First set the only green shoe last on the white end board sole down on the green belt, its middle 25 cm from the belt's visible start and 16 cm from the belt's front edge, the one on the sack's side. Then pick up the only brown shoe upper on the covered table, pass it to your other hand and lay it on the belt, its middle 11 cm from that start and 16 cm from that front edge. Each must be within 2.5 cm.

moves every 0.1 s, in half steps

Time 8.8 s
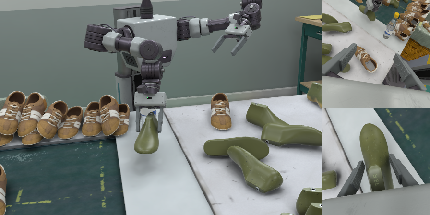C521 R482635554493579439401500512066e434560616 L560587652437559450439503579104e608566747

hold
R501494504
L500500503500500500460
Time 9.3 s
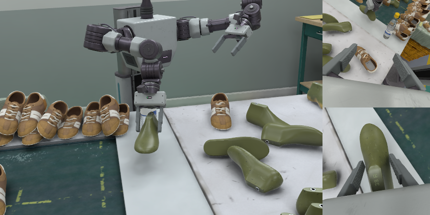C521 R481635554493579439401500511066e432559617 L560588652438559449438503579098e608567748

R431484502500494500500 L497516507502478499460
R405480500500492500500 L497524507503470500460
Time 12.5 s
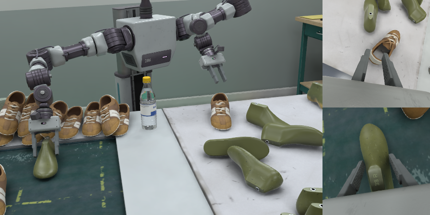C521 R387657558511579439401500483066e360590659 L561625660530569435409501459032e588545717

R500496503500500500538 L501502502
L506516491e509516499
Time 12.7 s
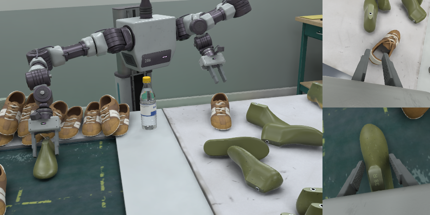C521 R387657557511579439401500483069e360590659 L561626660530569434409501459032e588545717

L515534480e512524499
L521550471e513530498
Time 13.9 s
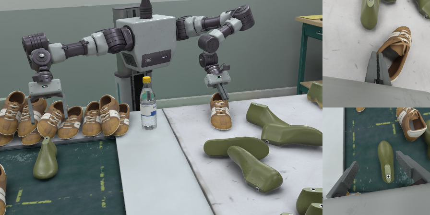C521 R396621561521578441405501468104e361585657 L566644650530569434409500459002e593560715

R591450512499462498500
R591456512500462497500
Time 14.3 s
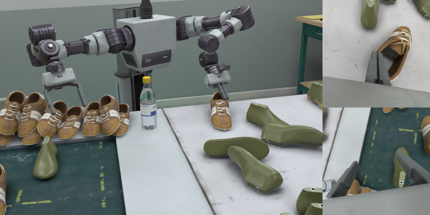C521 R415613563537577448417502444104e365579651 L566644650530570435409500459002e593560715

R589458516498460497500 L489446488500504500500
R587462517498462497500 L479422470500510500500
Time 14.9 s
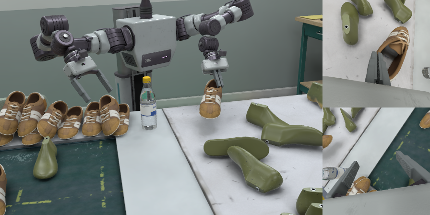C521 R443602568557575466447502415104e373571641 L556624635514570430402501481002e592550719

R586476528499460498500e537466469 L450464428498542501500e502514496
R581482529499462496500 L449470431498542501500
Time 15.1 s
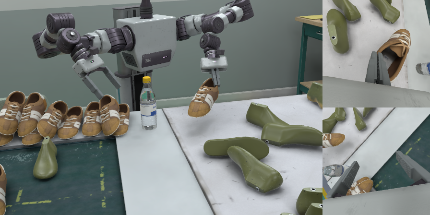C521 R451601571562574475460502408104e377568638 L551621627504570429400501496002e592551718

R579480533499462496500 L449472433497540502500
R580486537498462497500 L447478435497540502500
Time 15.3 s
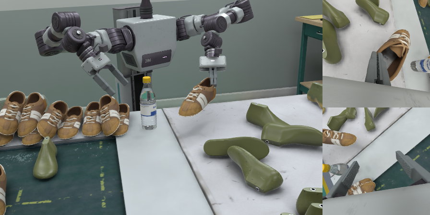C521 R460599574566573484473503404104e381565635 L545618620493570429400500510002e591552717

R582488538498462497500 L449480433498542501500
R580490537498462497500 L451484434498542501500
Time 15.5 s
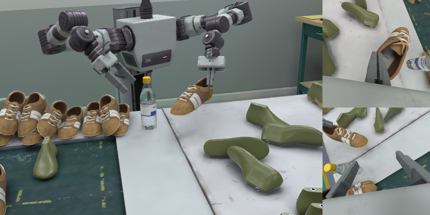C521 R468598578568573492486502401104e385563633 L540616613483570431403500525002e589554713

R576492539498462497500 L451488437498540501500
R577492541498462497500 L448492436498540501500
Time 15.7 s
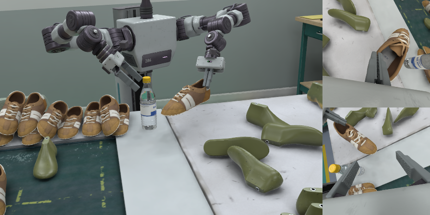C521 R476598581569572501500501400104e390561630 L535616606472570434408500539002e586555709

R577492541500462497500 L449494438498540501500
R574492539500464497500e567472473 L453494440498538501500
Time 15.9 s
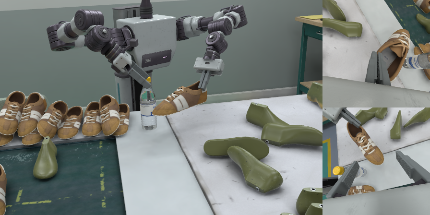C521 R484597585569571511514501401104e396559627 L530615599463570439414500551002e581557703

R570494537498466497500 L457496445498536501500
R553494531498472497500 L465496456498528501500
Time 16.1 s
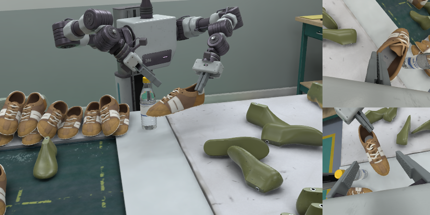C521 R491597588568571518526500403104e402556624 L525615593455570444421500562002e575558697

R536496524499480498500 L473494472497520500500
R518496515 L488494489
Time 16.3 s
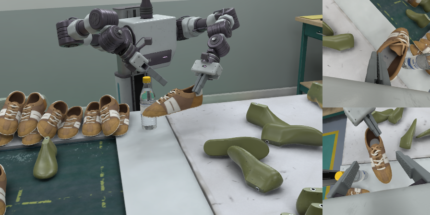C521 R494597590567571522531500405104e406555623 L523615590452569446425501566002e570558693

L496496501500504500500
hold
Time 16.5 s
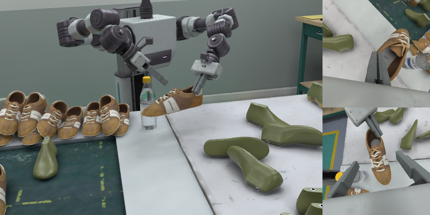C521 R495596590567571522531500405104e407555623 L523615590452569446426501567002e569558693

hold
hold
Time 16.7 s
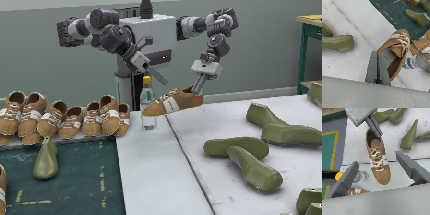C521 R495596590567571522531500405104e407555623 L523615590452570446426500567002e569558693

hold
R501500504
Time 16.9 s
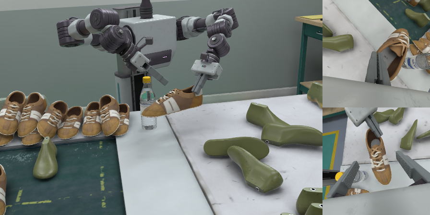C521 R495596590567570522531500405104e407555623 L523615590452570446426500567002e569558693

L501496504
hold
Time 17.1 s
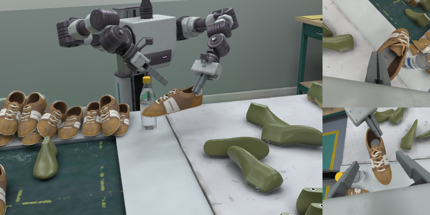C521 R495597590567570522531500405104e407555623 L523615590452570446426500567002e569558693

hold
hold
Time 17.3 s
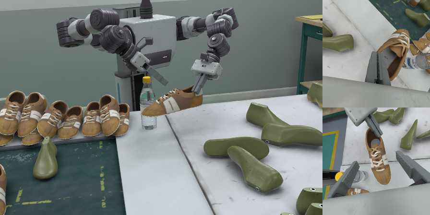C521 R495597590567570522531500405104e407555623 L523615590452570446426500567002e569558693

hold
R509516509500498500500
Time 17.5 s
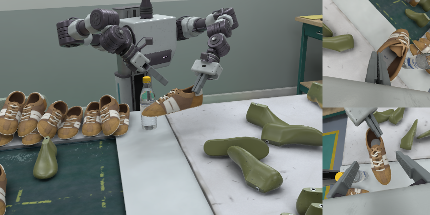C521 R495597590567570522531500405104e407555623 L523615590452570446426500567002e569558693

R516534513502496499500
R527554518502494499500
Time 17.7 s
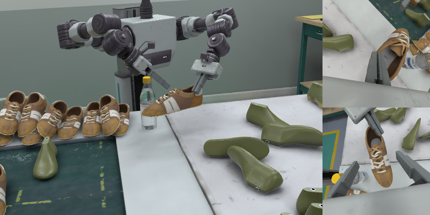C521 R497601591567570524533501406104e407557622 L523615590452570446426500567002e569558693

R534562520502494499500
R537562521502494499500
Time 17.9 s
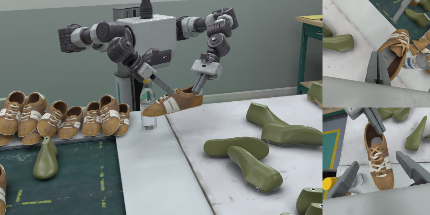C521 R501609593567570526535501406104e408561621 L523615590452570446426500567002e569558693

R535554519502496499500
R531544517
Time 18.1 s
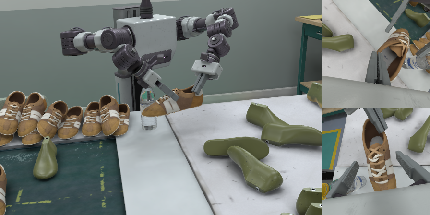C521 R504614595566569528537502407104e410564620 L523615590452570446426500567002e569558693

R529538517
R525534514
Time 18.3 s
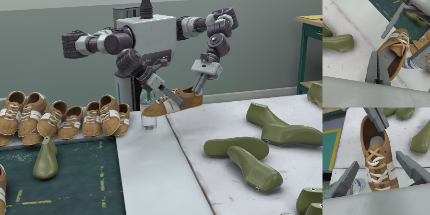C521 R507618596567569528537502407104e411566619 L523615590452570446426500567002e569558693

R521528512
R513516508
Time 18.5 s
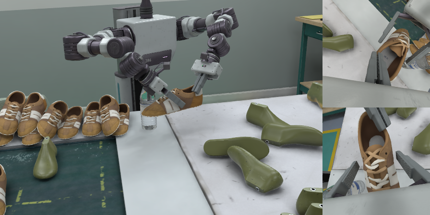C521 R509621597566569528537502407104e412568618 L523615590452570446426500567002e569558693

hold
hold
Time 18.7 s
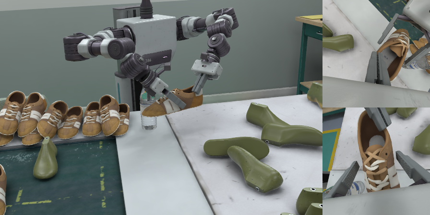C521 R509622597567569527537502407104e412568618 L523615590452570446426500567002e569558693

R500496503500500500460
R500498503500500500460
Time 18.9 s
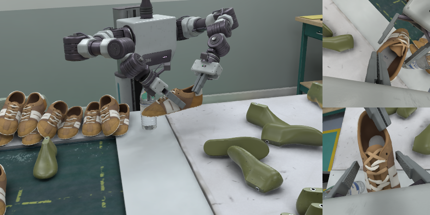C521 R509621597567569528537502407098e412568618 L523615590452570446426500567002e569558693

R501498504500500500460
R501498504500500500460
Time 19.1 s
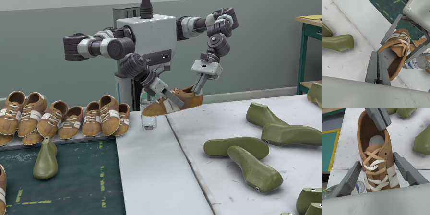C521 R509621597567569528537502407082e412568618 L523615590452570446426500567002e569558693

R500498503500500500460
R500498503
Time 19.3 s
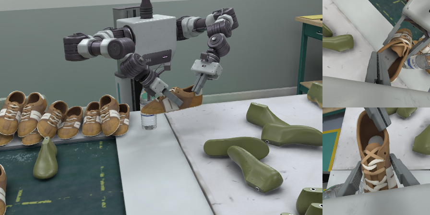C521 R509621597567569528537502407064e412568618 L523615590452570446426500567002e569558693

hold
hold
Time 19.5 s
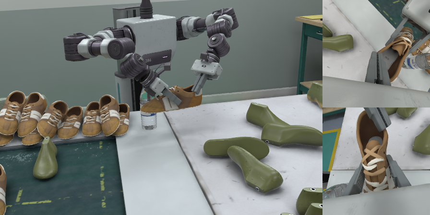C521 R509621597567569528537502407048e412568618 L523615590452569447426500567002e569558693

hold
R498498504500500500497
